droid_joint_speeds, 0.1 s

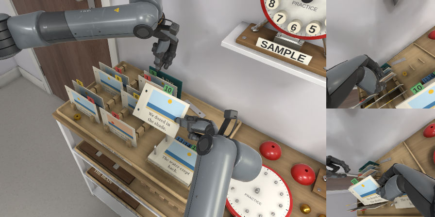R joints 23 35 -14 99 80 -65 72, 611 -96 186, -17 96 -20, 80 2 -61, 0, tips 17 40 123, 24 54 125, 6 53 123, -13 42 57. L joints 76 30 -57 71 59 -88 57, 697 55 246, -27 -3 -96, -96 -11 27, 12, tips 16 -32 123, 25 -61 125, 6 -61 124, -13 -40 64. Torso joints 638. Base. Camera 252 -340 727, 50 43 -75, 67 -74 2

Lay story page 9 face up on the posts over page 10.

[0.18, 0.19, -0.06, -0.12, 0.09, -0.48, 0.50, 1.00, 0.000, 0.000, 0.000, 0.000, 0.000, 0.000, 0.000, 0.000, 0.000, 0.000, 0.000, 0.000, -0.44, 0.39, -0.11, 0.31, -0.70, 0.73, 0.09, 0.87, 0.000, 0.000, 0.000, 0.000, 0.000, 0.000, 0.000, 0.000, 0.000, 0.000, 0.000, 0.000, 0.000, 0.000, 0.000, 0.00]
